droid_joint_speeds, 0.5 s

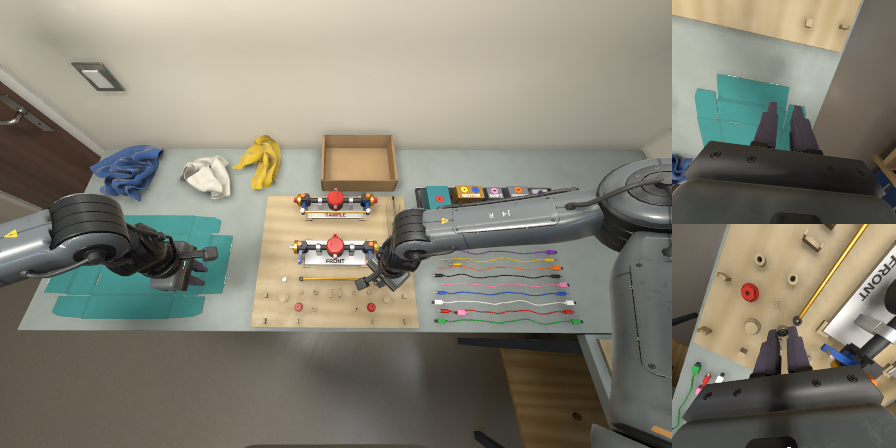R joints 95 27 -127 114 -52 -6 -140, 361 -124 60, -6 7 -100, 74 67 0, 14. L joints 117 67 -131 130 -71 -3 -122, 349 332 171, 0 0 -100, -100 1 0, 21. Torso joints 679. Base. Head 0 66. Camera 220 0 769, 41 0 -91, 0 -100 0

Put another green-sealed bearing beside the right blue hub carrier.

[-0.32, 0.65, 0.17, -0.48, 0.56, 0.98, -0.22, 1.00, 0.00, 0.00, 0.00, 0.00, 0.00, 0.00, 0.00, 0.77, 0.000, 0.000, 0.000, 0.000, 0.00, 0.00]
